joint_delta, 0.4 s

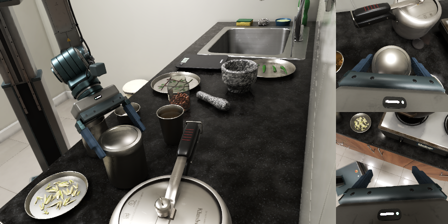R joints 39 13 77 40 -102 117, 719 -254 225, 22 47 -86, 93 -36 4, 110. L joints 17 4 92 -16 -71 -153, 683 331 117, 60 32 -74, 46 -89 -1, 105. Torso joints 919. Camera 1198 309 472, -83 23 -51, 32 94 -11

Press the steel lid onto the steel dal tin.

R500500499500500500500 L498499495498506502505
